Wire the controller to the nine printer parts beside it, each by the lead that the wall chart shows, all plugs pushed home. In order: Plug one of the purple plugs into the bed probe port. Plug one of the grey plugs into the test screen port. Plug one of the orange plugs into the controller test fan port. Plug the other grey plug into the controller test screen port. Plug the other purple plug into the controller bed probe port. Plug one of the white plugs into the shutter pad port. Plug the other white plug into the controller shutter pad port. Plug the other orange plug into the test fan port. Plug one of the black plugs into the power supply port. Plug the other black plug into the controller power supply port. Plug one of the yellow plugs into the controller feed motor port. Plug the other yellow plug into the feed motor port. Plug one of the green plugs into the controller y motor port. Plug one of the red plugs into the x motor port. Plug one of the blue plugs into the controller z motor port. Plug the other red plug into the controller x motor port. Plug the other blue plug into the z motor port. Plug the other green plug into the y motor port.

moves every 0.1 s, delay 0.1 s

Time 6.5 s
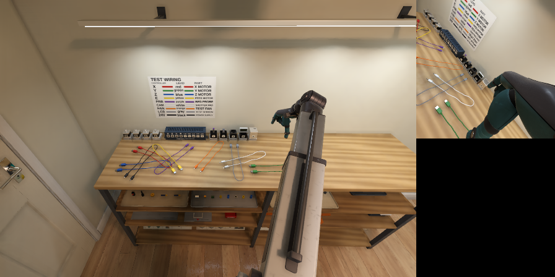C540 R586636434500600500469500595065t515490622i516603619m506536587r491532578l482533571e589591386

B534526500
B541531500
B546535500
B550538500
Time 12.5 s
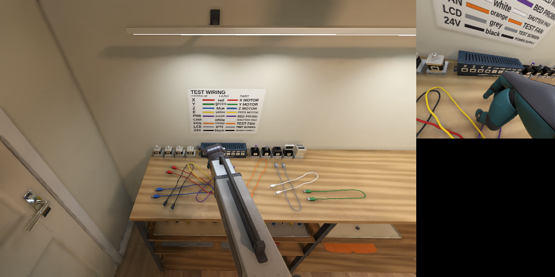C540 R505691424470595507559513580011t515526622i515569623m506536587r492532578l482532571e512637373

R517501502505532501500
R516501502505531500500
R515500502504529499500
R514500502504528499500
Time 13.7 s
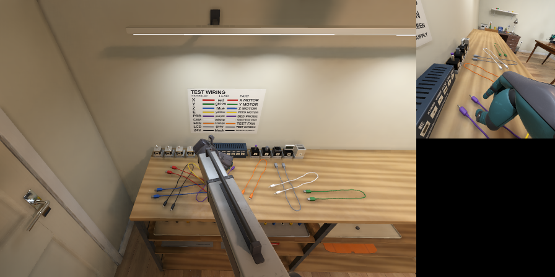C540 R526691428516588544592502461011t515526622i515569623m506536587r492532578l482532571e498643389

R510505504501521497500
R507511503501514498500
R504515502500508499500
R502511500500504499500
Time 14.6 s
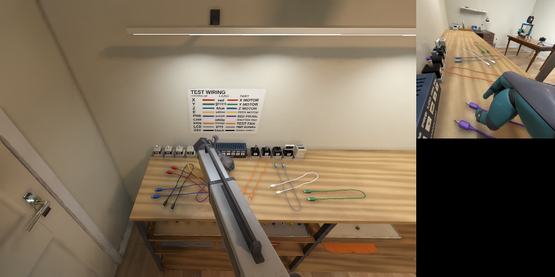C540 R531697429532586539577500437011t515526622i515569623m506536587r492532578l482532571e498650401

hold
hold
R505509503500501500500
R510517505
R510518506499501500500
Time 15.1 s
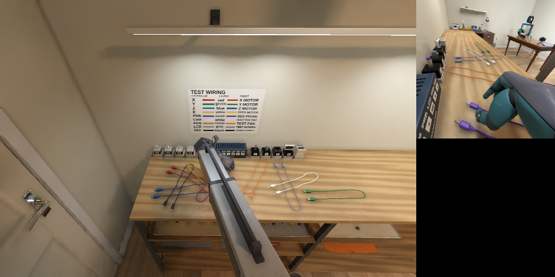C540 R532698429532586539577500436011t515526622i515569623m506536587r492532578l482532571e499651402

R507515505
R505512504
R504511503
R502508501
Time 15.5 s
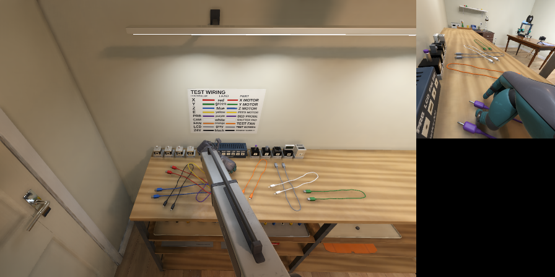C540 R535705431533587538576500435011t515526622i515569623m506536587r492532578l482532571e501657404

R501506500
hold
Rt498500500
hold
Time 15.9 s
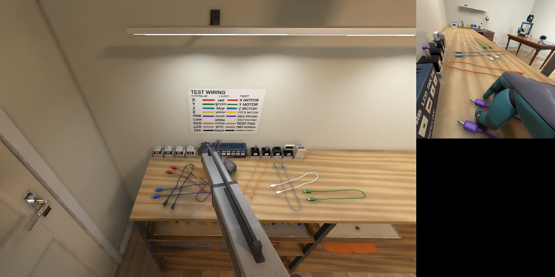C540 R535707431532587538576500436011t517526622i515569623m506536587r492532578l482532571e502659405

Rt497500500
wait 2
R501501502t498502500i501494499
Rt498504500i501493499
R501501501
R501502500t499504500i499500500
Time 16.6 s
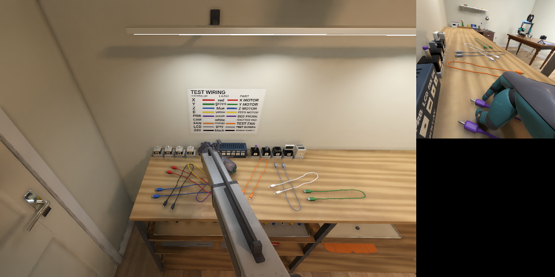C540 R535707431532587538576500436008t516527622i516564622m506536587r492532578l482532571e502658405

Rt499504500
R501501501t499504500i500501500
R501502501t498505500
Rt498505500
Rt498505500i499501501
Rt498506500
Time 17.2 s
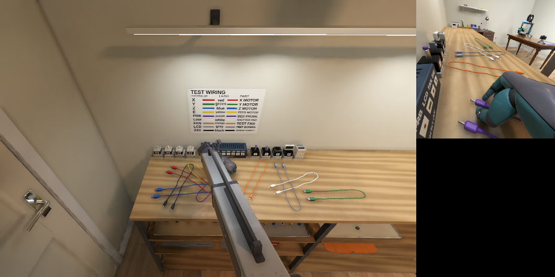C540 R535707431532587538577500436004t517531622i516564622m506536587r492532578l482532571e502658405

Rt498506499
Rt498506499i501497499
Ri501496499
R501501500i500498500
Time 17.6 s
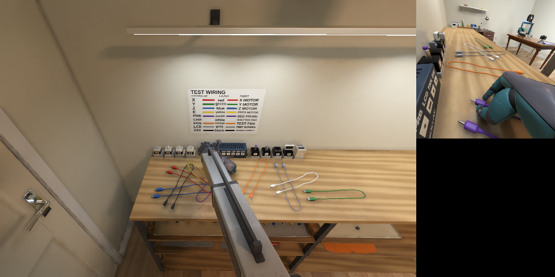C540 R535707431532587538576500436000t517535622i515564622m506536587r492532578l482532571e502658405

R501500500t497500500i499506501
R501499501t498506497i500501500m500500498r500499499l501500499
R501496501t500515494i502490498m500498496r500499496l501499496
R500493500t502519492i503482496m500498496l502499496
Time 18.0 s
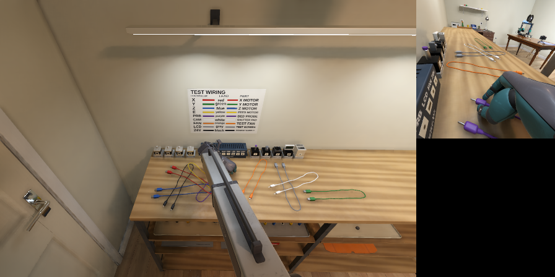C540 R536707431532587538576500436000t516537622i515566623m506536587r492532578l482532570e502658405

R500489500t501510497i501489498m500498496r500499496l502499496
R500487500t500505499i500495499m501498496r500499496l502500496
R501485501t500506498m501498496r500499496l501500496
R500484501t500508497i500497499m501498496r500499496l501499496
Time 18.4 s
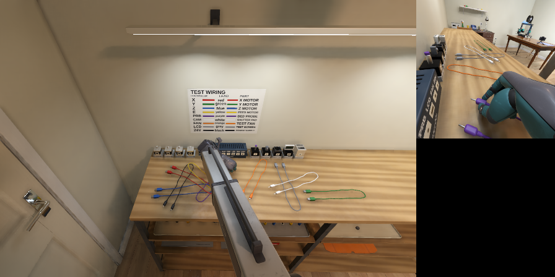C540 R536702431532587538576500435000t516539621i516563622m506534583r492530573l483531565e502655405

R500486501m500499496r500499496l501499496
R500491500t501510497i501494499m500499496r500499496
R501495500m500499496r500499496
Rm500499496r500500496l500501499
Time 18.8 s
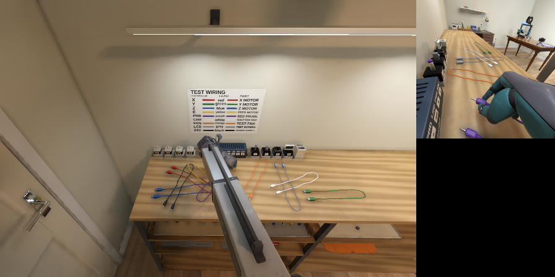C540 R536697431532587538576500435000t516540621i516564622m507534580r492529569l484530560e502650404

R500500501
Rm500499496r500500497
Rm500499496r500500497
hold
R512499502500495500500m500500496
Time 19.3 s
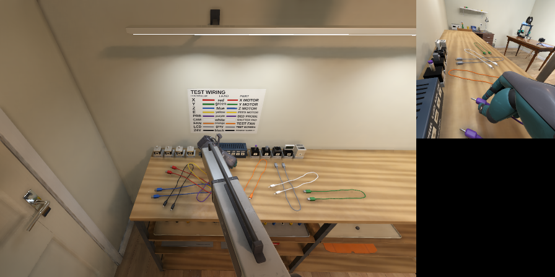C540 R536696431532587538576500435000t516540622i516564622m507533575r492529566l483531558e502649404

R531498505500485500500
R545497507501477500500
R549496508501475500500t501511496i501491498l501500500
R549496508501475500500t501512495i501489498m500500499
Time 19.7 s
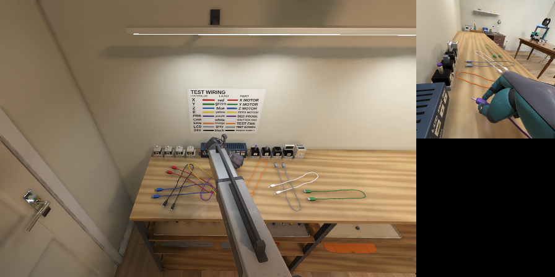C540 R547696433524587543587500451000t516540622i516564622m507533572r492529565l483531558e513648399

R548497508501475499500t501514494i502487497r499500498
R543498508501478499500t501515493i502485496m500500498
R534501509500483499500t502517493i503483496
R524506510500488500500t502517492i503482495r500500498
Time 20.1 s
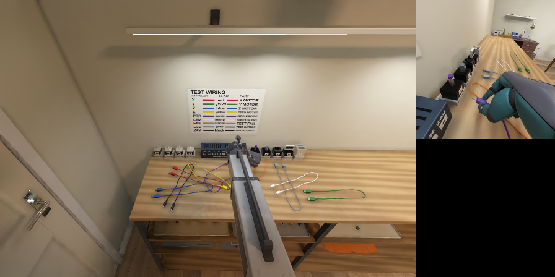C540 R566694437508587549599500485000t516541621i515564622m507533571r492529565l483531557e534647389

R514510511501493500500
R505510511501497500500t501517492
R502509510t501515493i502485496l501500500
R501506507t500509496i501491498
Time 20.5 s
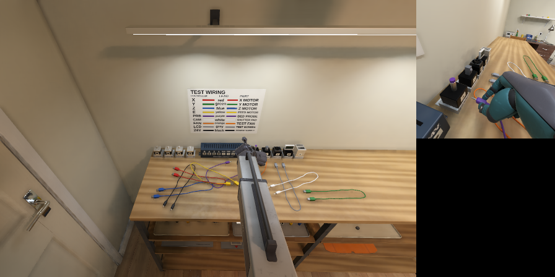C540 R572698441502587550600500497000t516541622i516564622m507533570r492529565l483531557e542650390

R500503504t500508497i501493499
Rm500499500l500500501
Rt500508497m500500501
R500500501
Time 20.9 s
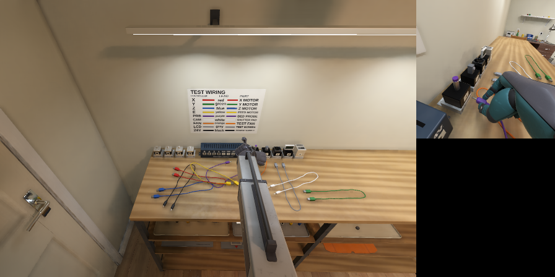C540 R572700443502587550600500497000t516541622i515564623m507533570r492529564l483531557e542652392

hold
hold
hold
R500500504500497500500
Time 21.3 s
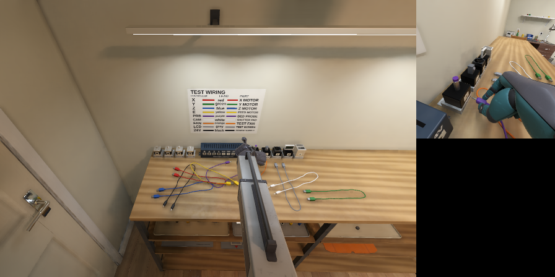C540 R572700443502586550600500497000t516541622i516564622m507533571r492529564l483531557e542652392

R500499507500494500500
R500499506
R500500505
R500500505
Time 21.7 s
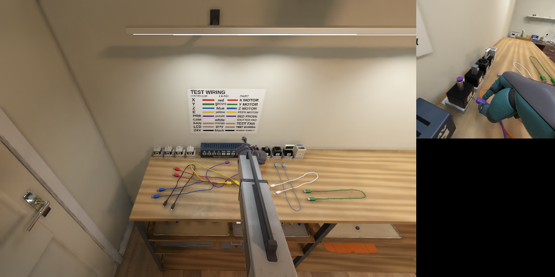C540 R572699445499587550600500502000t516541622i516564622m507533571r492529564l483531557e544651392

R500500505
R500500504
R500500503
hold
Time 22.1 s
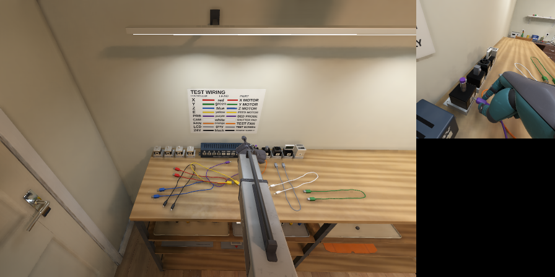C540 R572699447499586550600500502000t516540622i516564622m507533571r492529564l483531557e544651394

hold
hold
hold
hold
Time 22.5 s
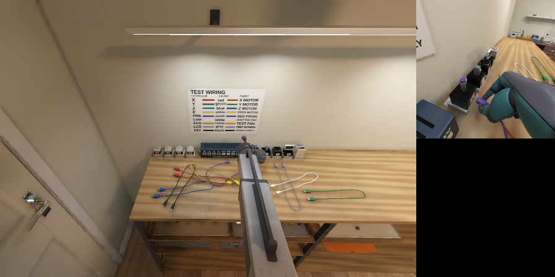C540 R572699447499586550600500502000t516540622i516564622m507533571r492529564l483531557e544651394

R500501503
R500501505t501513495i502489498
R500500506t502516493i502485496
R499500507t503519491i503482495m500500499
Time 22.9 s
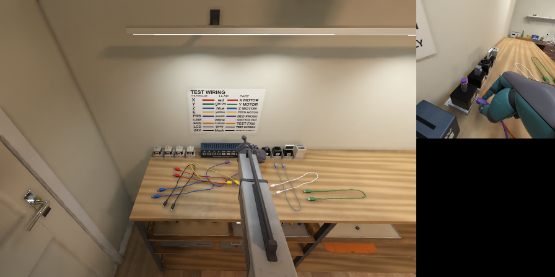C540 R572699448499586550600500502000t515541622i516564622m507533571r492529564l483531557e544652395

R499501507t503521490i503479494
R499501506t504525487i504475492
R499502507t505527485i505471490
R498502508t506530482i506467487l501500500
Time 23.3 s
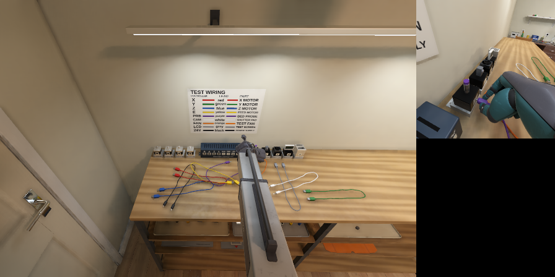C540 R572699449499587550600500501000t514542621i515564622m507533571r492529564l483531557e544651397

R498502509t507529483
R498503510
Ri506468488
hold
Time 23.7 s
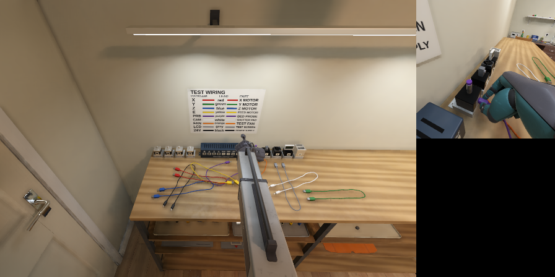C539 R571701456498587550600500504000t513543621i515564623m507533571r492529564l483531557e543653403

hold
Rt508527484
hold
hold
Rt506522488i504474492
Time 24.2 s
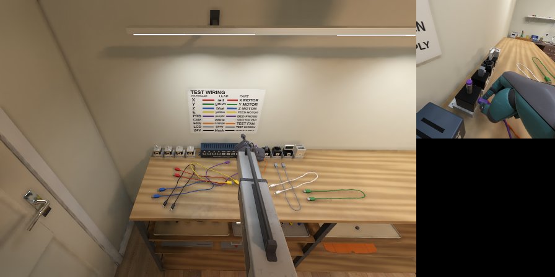C539 R571701456498587550600500504000t513543621i515565623m507533570r492529564l483531557e543653403

R500502504t502509496i501490498
R500502503t500499500i500501500r500500501
R501500501500499500500r500500501
R502489495r500500499
R504478489t501500500i500501500r500500499
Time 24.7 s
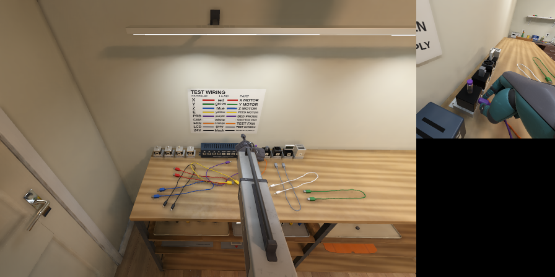C540 R572699451499587550600500502000t513541621i515567623m507533570r492528565l483530557e543651398

R511477485t501499499i500503500
R519482485500501500500t501492500m500501504r499501504l500500506
R529490485500502500500t501487501i500506500m500501510r499501505l500500505
R536498485500502500500t501486501i500506500m500501507l499501509
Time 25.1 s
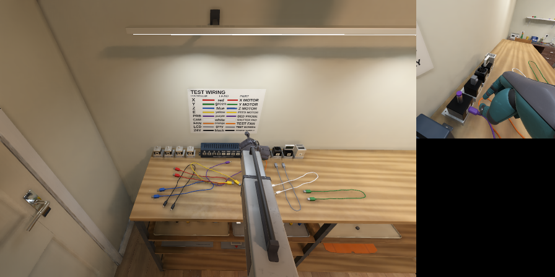C540 R577690445499586550600500501000t514539620i515568623m507533571r492529565l483530558e547644392

R542501485500502500500i500504500m500502509r499502508l500501505
R544502485500502500500i499501500m500502507
R544503484499503499500i499499500m500501506r500501506l500501502
R542503485500503499500i500497500m499501504l500501505
